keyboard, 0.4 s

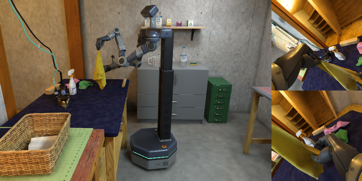R -352 485 2019, -29 27 -92, -95 4 31, 27, tips 15 26 124, 21 67 126, 4 68 125, -12 69 122, -28 71 110. L -340 253 1958, -28 90 -33, 80 41 43, 0, tips 15 -40 126, 21 -51 126, 4 -49 125, -13 -47 122, -27 -49 109. Base. Camera 1511, 0 32 95, 100 0 0

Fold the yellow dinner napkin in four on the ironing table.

R> x13 thumb 0 5 0 index 0 -8 0 middle 0 -7 0 ring 0 -9 0 little 0 -9 0
